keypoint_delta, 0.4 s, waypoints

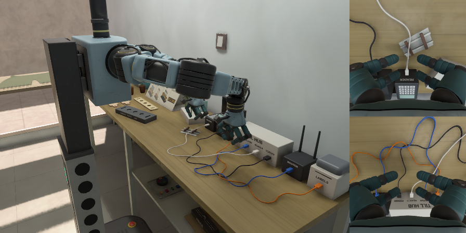R 214 471 899, 0 100 0, -50 0 87, 31, tips 19 -24 111, 19 23 110, -19 23 111, -19 -23 110. L 101 519 1255, 0 100 0, -50 0 86, 30, tips 19 23 111, 19 -23 110, -19 -23 110, -19 23 110. Base. Camera 602, -1 37 93, 100 2 0

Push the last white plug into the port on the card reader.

R489488495518500470484500529t500483514i500518515m500518515r500482515 L455468483482501531517501469t500518514i500482514m500482514r500518514
